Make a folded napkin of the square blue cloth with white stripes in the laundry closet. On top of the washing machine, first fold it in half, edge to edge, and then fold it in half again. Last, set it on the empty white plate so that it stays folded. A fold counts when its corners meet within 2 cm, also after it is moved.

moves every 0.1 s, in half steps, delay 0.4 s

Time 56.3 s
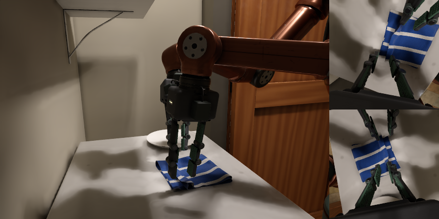C512 R510555396499591458405486472023e590506461 L514559365489599505594509533036e609496343

hold
hold
hold
R500500500500500500477
hold
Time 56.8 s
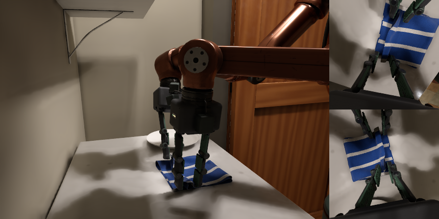C512 R507560394499592460407485467023e589505459 L516564365492599506594506533036e609497344

hold
hold
hold
hold
hold
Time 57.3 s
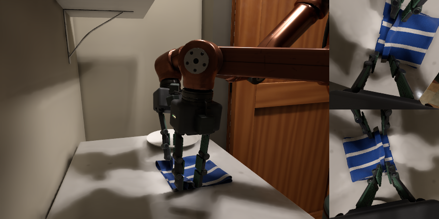C512 R507561394499592460407485467007e589505459 L516564365492599506594506533036e609497344

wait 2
R497500500
R494500500
R486500501500502500500
R477500501500504500500
R470504503500506500500
R470508503500506500500
